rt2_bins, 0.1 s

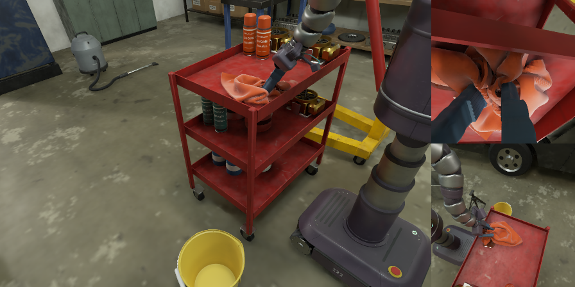R 483 176 840, 45 17 -87, -37 93 0, 25. Camera -52 928 1326, 58 -51 -64, -70 -72 -7

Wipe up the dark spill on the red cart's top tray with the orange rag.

0 126 117 128 128 131 122 255
